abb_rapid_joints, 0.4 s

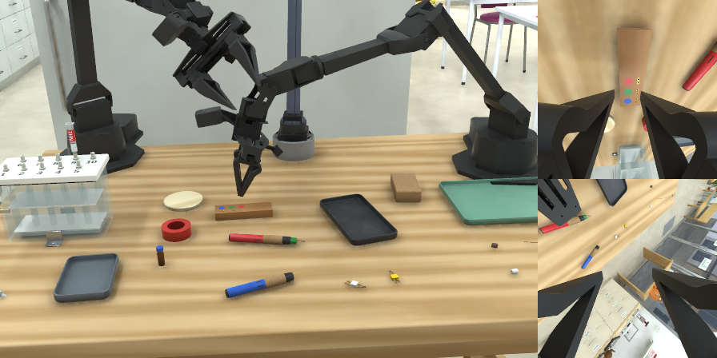R joints 51 6 89 0 34 63, 403 -45 268, 49 61 -63, 1 72 70, 56. L joints 66 42 60 -3 60 -14, 313 -74 54, 17 -26 -95, 98 17 13, 29. Camera 1312 124 530, -90 -13 -41, -13 99 -3
T_ROB_R: MoveAbsJ [51.1,5.6,89.1,0.1,34.2,63.4], vmax, fine, tool0;
T_ROB_R: g_MoveTo 56.3;
T_ROB_L: MoveAbsJ [66.0,41.9,60.3,-3.1,60.0,-13.9], vmax, fine, tool0;
T_ROB_L: g_MoveTo 29.5;

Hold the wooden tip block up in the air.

T_ROB_R: MoveAbsJ [48.8,6.4,87.5,6.6,34.1,54.0], vmax, fine, tool0;
T_ROB_L: MoveAbsJ [66.9,45.4,54.1,-6.1,64.2,-10.7], vmax, fine, tool0;
T_ROB_L: g_MoveTo 56.4;
